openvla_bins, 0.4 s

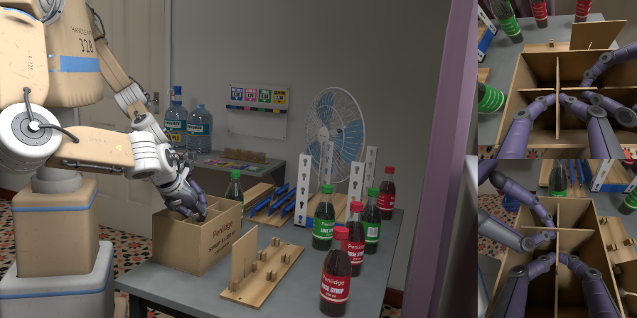R -107 147 991, 29 59 75, 89 13 -44, 0, tips 0 -8 145, 0 6 146. L -99 134 1042, 57 81 -11, -44 19 -88, 0, tips 0 8 145, 0 -6 146. Base. Camera 471, 5 -97 -22

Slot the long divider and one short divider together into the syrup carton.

131 104 120 128 128 128 44 128 111 131 128 149 132 133 94 124 127 132 128 43 128 145 132 128 108 132 128 128 128
